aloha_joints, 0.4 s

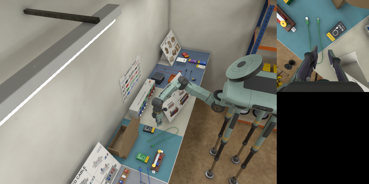R joints 8 111 -83 85 110 -99 30, 660 325 170, -1 -1 -100, 76 -65 0, 32. Torso joints 602. Base. Camera 319 1260 1517, 33 -63 -70, -91 -40 -8
[0.148, 1.929, -1.442, 1.478, 1.927, -1.731, 0.521, 0.27, 0.602, 0.000, 0.000, 0.000]

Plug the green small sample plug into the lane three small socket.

[-0.033, 1.815, -1.548, 1.289, 1.798, -1.658, 0.424, 0.27, 0.601, 0.000, 0.000, 0.000]
